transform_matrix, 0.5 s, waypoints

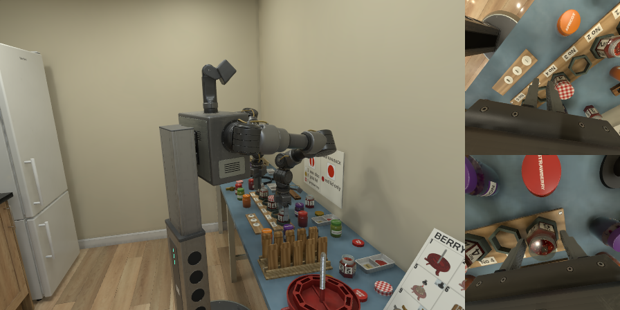R 389 -67 62, 0 0 -100, -33 -94 0, 68. L 361 120 163, 0 0 -100, 97 24 0, 16. Base. Camera -448 -1095 692, 46 86 -22, 87 -49 -5
right matrix: 0.944 -0.331 -0.003 0.389 -0.331 -0.944 -0.002 -0.067 -0.002 0.003 -1.000 0.062; gripper: 0.068
left matrix: -0.241 0.971 -0.003 0.361 0.971 0.241 0.004 0.120 0.005 -0.002 -1.000 0.163; gripper: 0.016
base: 0.000 0.000 0.000

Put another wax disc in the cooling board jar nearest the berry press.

right matrix: 0.947 -0.322 -0.003 0.391 -0.322 -0.947 -0.002 -0.072 -0.002 0.003 -1.000 0.106
left matrix: -0.181 0.983 -0.003 0.358 0.983 0.181 0.004 0.116 0.005 -0.003 -1.000 0.162
